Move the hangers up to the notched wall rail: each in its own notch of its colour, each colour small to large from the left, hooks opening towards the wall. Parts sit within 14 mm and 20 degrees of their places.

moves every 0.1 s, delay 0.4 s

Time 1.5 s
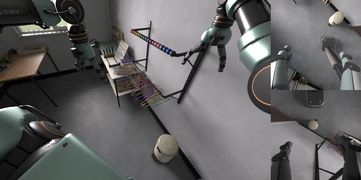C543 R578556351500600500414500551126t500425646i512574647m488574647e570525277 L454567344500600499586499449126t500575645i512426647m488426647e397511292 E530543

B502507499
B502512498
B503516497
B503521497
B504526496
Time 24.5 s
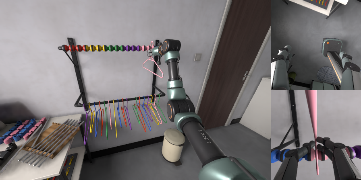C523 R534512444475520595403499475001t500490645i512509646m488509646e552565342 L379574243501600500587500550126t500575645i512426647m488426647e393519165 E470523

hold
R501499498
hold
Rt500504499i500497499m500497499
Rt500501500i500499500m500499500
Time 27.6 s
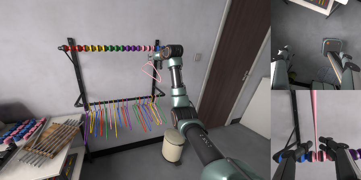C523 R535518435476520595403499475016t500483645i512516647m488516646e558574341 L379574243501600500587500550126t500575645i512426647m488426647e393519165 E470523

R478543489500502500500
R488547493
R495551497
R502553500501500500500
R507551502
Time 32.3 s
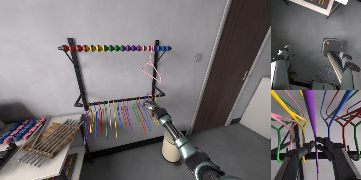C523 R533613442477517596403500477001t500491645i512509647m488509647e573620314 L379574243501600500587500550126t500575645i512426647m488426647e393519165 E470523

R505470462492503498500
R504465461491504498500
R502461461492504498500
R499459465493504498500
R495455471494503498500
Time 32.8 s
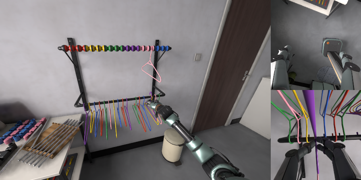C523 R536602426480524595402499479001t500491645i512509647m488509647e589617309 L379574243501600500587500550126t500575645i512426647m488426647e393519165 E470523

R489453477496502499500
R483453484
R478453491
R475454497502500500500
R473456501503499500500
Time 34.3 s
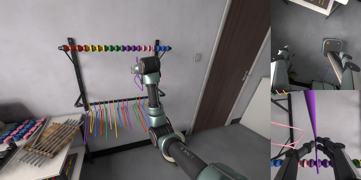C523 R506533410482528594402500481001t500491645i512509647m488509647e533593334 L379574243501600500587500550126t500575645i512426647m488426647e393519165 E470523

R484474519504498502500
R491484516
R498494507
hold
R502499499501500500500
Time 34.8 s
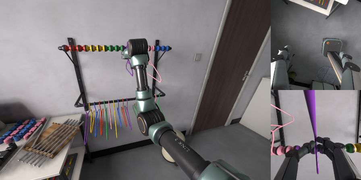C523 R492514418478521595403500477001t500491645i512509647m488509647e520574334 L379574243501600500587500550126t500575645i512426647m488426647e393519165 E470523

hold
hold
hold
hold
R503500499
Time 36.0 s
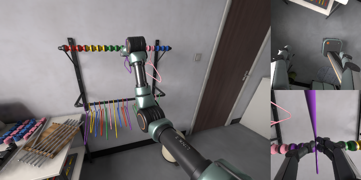C523 R490510423476518595403499476001t500490645i512509647m488509647e519570335 L379574243501600500587500550126t500575645i512426647m488426647e393519165 E470523

R498512509
R499517506
R500516505
R501513503
R501507501
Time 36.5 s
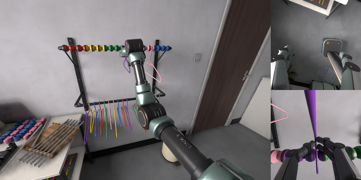C523 R487513432476519595403499475001t500490645i512509647m488509647e520567335 L379574243501600500587500550126t500575645i512426647m488426647e393519164 E470523

hold
hold
hold
R502499499
Rt500503499i500498500m500497499
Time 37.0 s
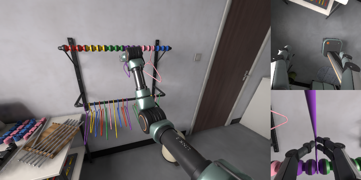C523 R487520434476519595403499475001t500490645i512509647m488509647e521572335 L379574243501600500587500550126t500575645i512426647m488426647e393519164 E470523

Rt500499500i500499500m500499500
Rt500499500i500501500m500502500
Rt500497500i500503500m500503500
Rt500497500i500504500m500504500
Rt500494500i500506500m500506500
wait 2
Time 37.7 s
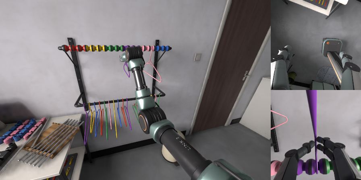C523 R487520434476519595403499475004t500489646i512509647m488509647e521572335 L379574243501600500587500550126t500575645i512426647m488426647e393519165 E470523

hold
hold
hold
hold
hold
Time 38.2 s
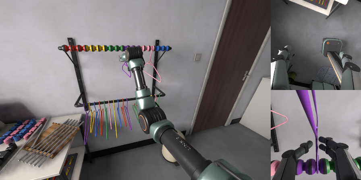C523 R487520434476519595403499475016t500483646i512516647m488516647e521572335 L379574243501600500587500550126t500575645i512426647m488426647e393519165 E470523

R503498491
R505496483
R508495475
R511494470
R518499470499499500500
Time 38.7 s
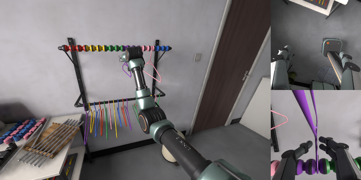C523 R487520434476519595403499475017t500482646i512516647m488516647e521572335 L379574243501600500587500550126t500575645i512426647m488426647e393519165 E470523

R526506473499498501500
R535518478500498501500
R539529481500498500500
R534539485500498500500
R527545489500498500500
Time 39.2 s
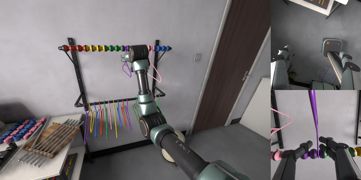C523 R493518419474519595403499474017t500482646i512516647m488516647e522578335 L379574243501600500587500550126t500575645i512426647m488426647e393519165 E470523

R516550493
R506553497500499500500
R498554501
R492553504
R488553507501501500500
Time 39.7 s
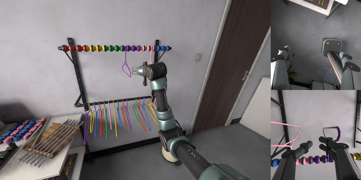C523 R509538411471518594404499471017t500482646i512516647m488516647e545598334 L379574243501600500587500550126t500575645i512426647m488426647e393519165 E470523

R486550508
R485550508500501500500
R485550509500501500500
R483551510500501500500
R483548510500502500500
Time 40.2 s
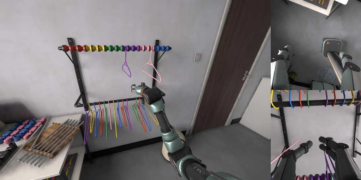C523 R505568413471517594404499471017t500482646i512516647m488516647e555617321 L379574243501600500587500550126t500575645i512426647m488426647e393519165 E470523

R482550511
R483548511501501500500
R483548514
R483543516500501500500
R486534518500501500500
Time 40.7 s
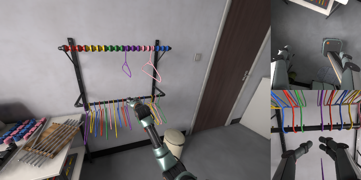C523 R496595419474518595404499473017t500482646i512516647m488516647e547629308 L379574243501600500587500550126t500575645i512426647m488426647e393519165 E470523

R489523518
R495512511
hold
R502499500
hold
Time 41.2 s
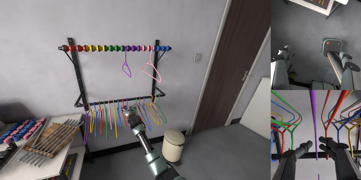C523 R488617427475517595403500475017t500482646i512516647m488516647e539631304 L379574243501600500587500550126t500575645i512426647m488426647e393519165 E470523

hold
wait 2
R500499507500503500500t500506500i500494500m500494500
R499500514501504500500
R499500510t500506500i500494500m500494500
R500500503500501500500t500506500i500494500m500494500
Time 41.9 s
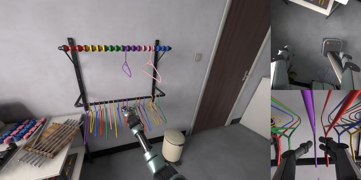C523 R486620430475517595403500475017t500482646i512516647m488516647e537629306 L379574243501600500587500550126t500575645i512426647m488426647e393519165 E470523

Rt500506500i500494500m500494500
Rt500502499i500498499m500498499
Rt500505497i500496497m500496497
Rt500507496i500495497m500495497
hold
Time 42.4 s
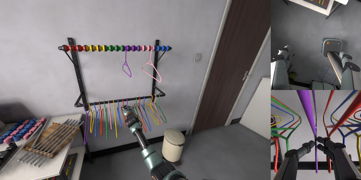C523 R486621434479516596402500479004t500489646i512510647m488510647e534627308 L379574243501600500587500550126t500575645i512426647m488426647e393519165 E470523

Ri500494498
Rm500495498
hold
hold
hold
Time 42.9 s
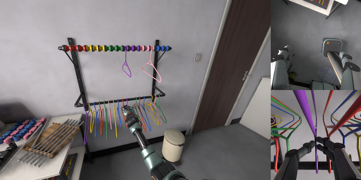C523 R486621434479516596402500479001t500490645i512509647m488509647e534627308 L379574243501600500587500550126t500575645i512426647m488426647e393519165 E470523

hold
R501491498
R502484496500499500500
R503479493499498501500
R505477488499498501500
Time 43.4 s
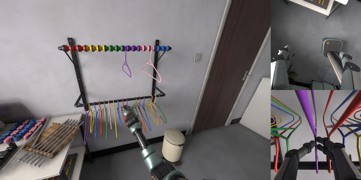C523 R486621434479516596402500479001t500490645i512509647m488509647e534627308 L379574243501600500587500550126t500575645i512426647m488426647e393519165 E470523

R507480481500498500500
R508483474499498500500
R511482470497499499500
R514477468495500498500
R516472465493500498500
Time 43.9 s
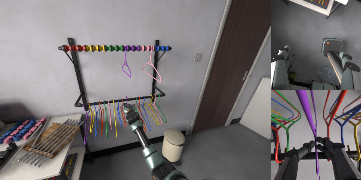C523 R487613431477517596403499477001t500490645i512508647m488509647e536627308 L379574243501600500587500550126t500575645i512426647m488426647e393519165 E470523

R518466462491500498500
R520462463491500498500
R520459465491500498500
R519457469491500498500
R519453473493500498500
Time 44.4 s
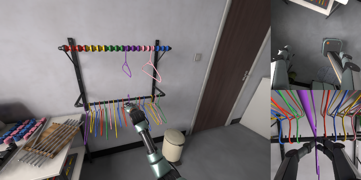C523 R492602414476525594403500475001t500490645i512508647m488509647e541632303 L379574243501600500587500550126t500575645i512426647m488426647e393519165 E470523

R516449482496500499500
R513447491
R510445501501500501500
R507446509503500501500
R505447515505500501500
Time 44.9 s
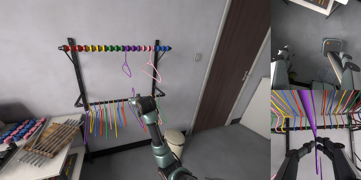C523 R502580396476540589403500474001t500490645i512508647m488509647e543625313 L379574243501600500587500550126t500575645i512426647m488426647e393519165 E470523

R503447518506500502500
R500449521506500502500
R498450522506500502500
R495450524507501502500
R493453525507501502500
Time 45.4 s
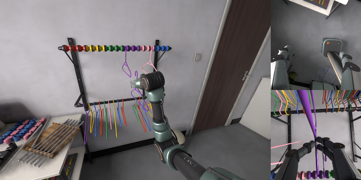C523 R506551398476537590403500474001t500490645i512508647m488509647e539605329 L379574243501600500587500550126t500575645i512426647m488426647e393519165 E470523

R491456528507500502500
R490461529506500501500
R492469528505500501500
R493479524504500501500
R496489515503500501500
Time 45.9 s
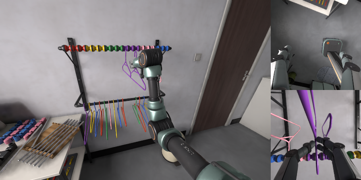C523 R504524411475526593403499475001t500490645i512508647m488509647e531584336 L379574243501600500587500550126t500575645i512426647m488426647e393519165 E470523

hold
hold
hold
hold
hold
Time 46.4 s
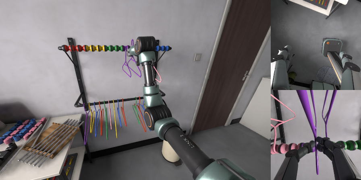C523 R499510425475519595403500474001t500490645i512508647m488509647e527570338 L379574243501600500587500550126t500575645i512426647m488426647e393519165 E470523

R502500499
hold
hold
hold
R497499513499500501500
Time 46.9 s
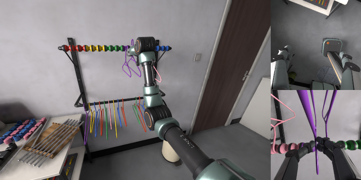C523 R499510425475518595403500474001t500490645i512508647m488509647e527571338 L379574243501600500587500550126t500575645i512426647m488426647e393519165 E470523

R494500525498501501500
R494504523498501500500
R496507515498501500500
R498512509
R499516506
R500516504
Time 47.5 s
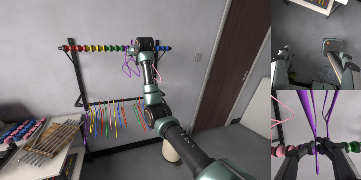C523 R498510430475519595403498475001t500490645i512508647m488509647e527567338 L379574243501600500587500550126t500575645i512426647m488426647e393519165 E470523

R501513503
R501507501
hold
hold
hold
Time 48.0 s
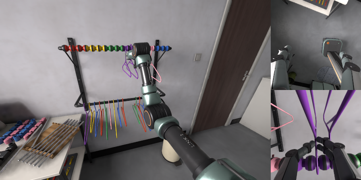C523 R496517436476521595403498476001t500490645i512508647m488509647e527569338 L379574243501600500587500550126t500575645i512426647m488426647e393519165 E470523

Rt500505498i500496498m500497499
Rt500502500i500499500m500499500
Rt500499500i500501500m500501500
Rt500498500i500502500m500502500
Rt500497500i500503500m500503500
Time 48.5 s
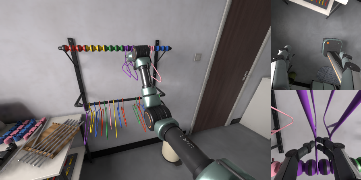C523 R496520437476521595403498476001t500490645i512508647m488509647e527571338 L379574243501600500587500550126t500575645i512426647m488426647e393519165 E470523

Rt500496500i500504500m500504500
Rt500495500i500506500m500505500
hold
hold
hold
hold
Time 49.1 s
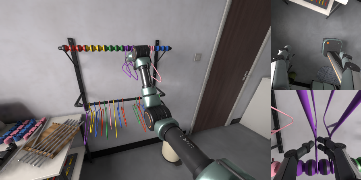C523 R496519437476521595403498476008t500487646i512512647m488512647e527571338 L379574243501600500587500550126t500575645i512426647m488426647e393519165 E470523

hold
R504498492
R506496483
R508493475
R510493470
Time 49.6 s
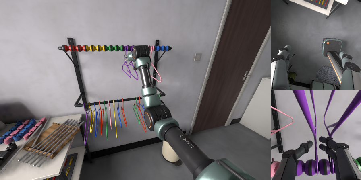C523 R496519437476521595403498476016t500483646i512517647m488516647e527571338 L379574243501600500587500550126t500575645i512426647m488426647e393519165 E470523

R515498467
R522503469500499500500
R530513471
R536522472500498500500
R537529474
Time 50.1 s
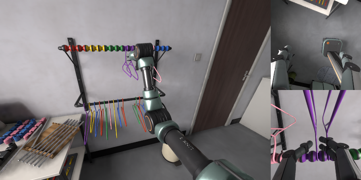C523 R499517425476521595403498476016t500483646i512517647m488516647e528575337 L379574243501600500587500550126t500575645i512426647m488426647e393519165 E470523

R534534476
R527541479500499500500
R519546484
R510550490501499500500
R502550497
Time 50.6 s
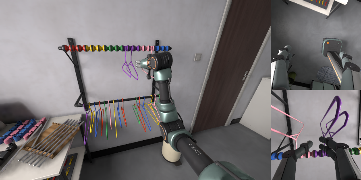C523 R516528409474520594404498474016t500483646i512517647m488516647e546589337 L379574243501600500587500550126t500575645i512426647m488426647e393519165 E470523

R497551503
R494550508500501500500
R492551512501501500500
R491550515
R491548516501501500500
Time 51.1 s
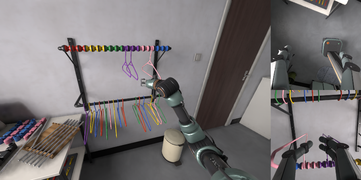C523 R521555404473519594404499473016t500483646i512517647m488516647e577605325 L379574243501600500587500550126t500575645i512426647m488426647e393519165 E470523

R490548517
R489549518500501499500
R489548519
R489547520500501500500
R489545521501501500500
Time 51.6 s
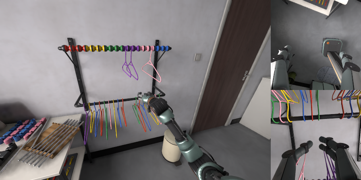C523 R517582412474518595403499474016t500483646i512517647m488516647e576620313 L379574243501600500587500550126t500575645i512426647m488426647e393519165 E470523

R488542523501501500500
R488538525
R490529525500501500500
R493520522
R496509513
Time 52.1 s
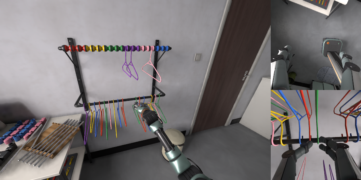C523 R510608424476517596403500476016t500483646i512517647m488516647e563630306 L379574243501600500587500550126t500575645i512426647m488426647e393519165 E470523

hold
hold
hold
R499500508501501500500t500505500i500495500m500495500
R498501515t500506500i500494500m500494500
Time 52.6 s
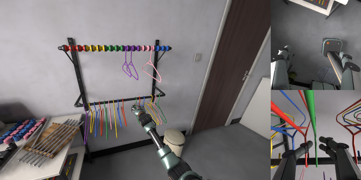C523 R506620434477517596403500477016t500483646i512517647m488516647e553629308 L379574243501600500587500550126t500575645i512426647m488426647e393519165 E470523

R498501511t500506500i500494500m500494500
Rt500506499i500493499m500494499
Rt500506499i500493499m500494499
R501498499t500501499i500499499m500499499
Rt500504498i500497499m500497499
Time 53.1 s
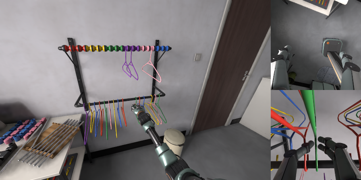C523 R505621439478516596402500478007t500488646i512512647m488512647e551627311 L379574243501600500587500550126t500575645i512426647m488426647e393519165 E470523

R501499500t500507497i500495498m500495498
R501498499
R501492498i500495498
R502485496
R503479492499499500500
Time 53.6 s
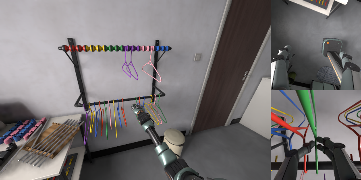C523 R505621439478516596402500478002t500490646i512509647m488509647e550627311 L379574243501600500587500550126t500575645i512426647m488426647e393519165 E470523

R504478487
R506480480499499501500
R507483474
R505482470498500500500
R502480468495500499500
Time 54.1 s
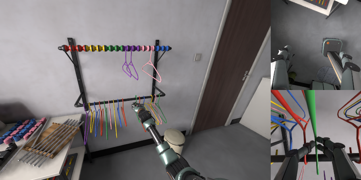C523 R506616437478517596403500477001t500491646i512509647m488509647e552626312 L379574243501600500587500550126t500575645i512426647m488426647e393519165 E470523

R497475464494500498500
R493472461493500498500
R489468460492500498500
R486465462493500498500
R483463467494500498500
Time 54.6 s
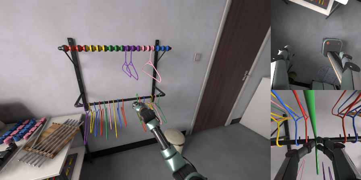C523 R507604421477523595403499477001t500491646i512509647m488509647e558629307 L379574243501600500587500550126t500575645i512426647m488426647e393519165 E470523

R481459470495500498500
R480457477497500499500
R479455484
R478454492
R477453498501500500500
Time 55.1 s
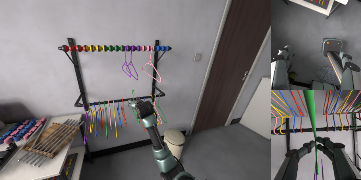C523 R500587401478535591403500476001t500491646i512509647m488509647e545629308 L379574243500600500587500550126t500575645i512426647m488426647e393519165 E470523

R478453503503500501500
R479454506504500501500
R480454508504500501500
R480453510504499502500
R480455511504499502500
